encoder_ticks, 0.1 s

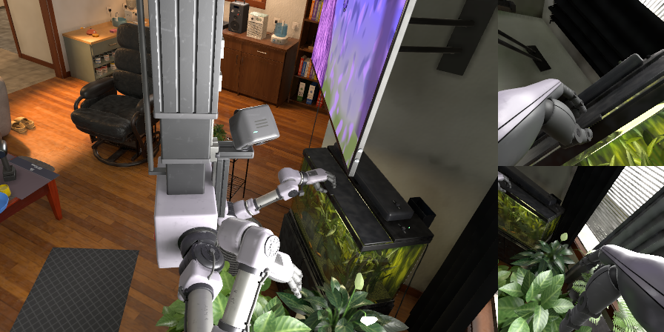R joints 65 96 133 -66 106 -135, 210 -317 1331, 0 0 -100, 100 0 0, 96, tips 15 -12 123, 26 105 124, 5 106 125, -16 106 122, -40 102 103. L joints 20 10 105 1 -43 8, 663 333 1083, 71 5 -71, -70 -4 -71, 29, tips 15 -24 125, 22 -69 126, 5 -68 125, -13 -69 122, -33 -70 109. Torso joints 554. Base. Camera -17 -843 2097, 19 78 -59, 98 -16 11
2787,3143,3565,1298,3254,514,96,15,-12,123,26,105,124,5,106,125,-16,106,122,-40,102,103,2272,2159,3246,2064,1558,2139,29,15,-24,125,22,-69,126,5,-68,125,-13,-69,122,-33,-70,109,554,0,0,2048

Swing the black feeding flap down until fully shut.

2787,3143,3565,1297,3253,514,96,15,-12,123,26,105,124,5,106,125,-16,106,122,-40,102,103,2250,2158,3247,2059,1578,2143,29,15,-24,125,22,-69,126,5,-68,125,-13,-69,122,-33,-70,109,554,0,0,2048
